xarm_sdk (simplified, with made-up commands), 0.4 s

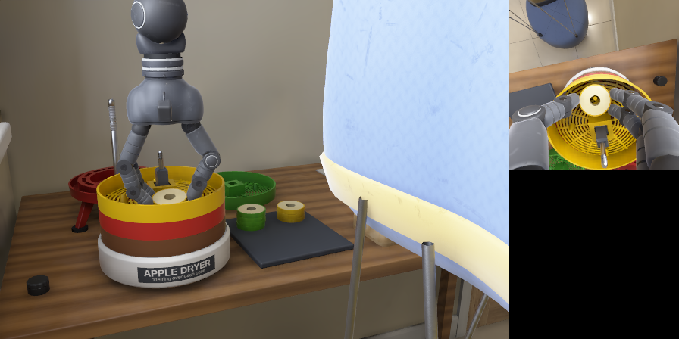R 561 171 150, 1 -1 -100, 37 93 0, 49, tips 0 -36 176, 15 36 178, -15 35 178. Base. Camera -141 389 400, 85 -44 -28, -46 -89 0
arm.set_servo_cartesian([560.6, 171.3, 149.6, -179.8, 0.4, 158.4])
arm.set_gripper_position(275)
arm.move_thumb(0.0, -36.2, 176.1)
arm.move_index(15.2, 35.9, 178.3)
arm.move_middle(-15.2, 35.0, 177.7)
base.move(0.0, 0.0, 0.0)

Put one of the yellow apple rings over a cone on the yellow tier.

arm.set_servo_cartesian([559.9, 171.3, 142.3, -179.9, 0.5, 158.5])
arm.set_gripper_position(194)
arm.move_thumb(0.0, -32.4, 175.1)
arm.move_index(15.2, 32.4, 177.8)
arm.move_middle(-15.2, 33.2, 177.2)
